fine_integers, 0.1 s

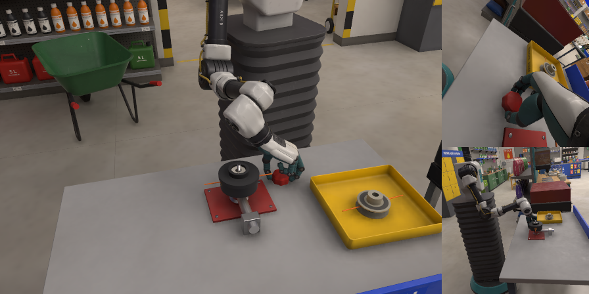R 452 -209 18, 1 0 -100, 42 91 0, 42, tips 15 17 125, 24 74 125, 6 74 126, -10 41 66, -21 39 60. Base. Camera 1110 -629 638, -77 29 -56, 38 93 -3
45206,-20898,1762,6681,30645,28,4173,1496,1697,12456,2351,7372,12526,631,7368,12573,-982,4053,6616,-2145,3904,5956,0,0,0

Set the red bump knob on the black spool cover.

45209,-20904,1763,6682,30646,29,2658,1596,2697,12256,2351,6972,12426,631,6968,12373,-982,4053,6516,-2131,3928,5938,-1,-5,0
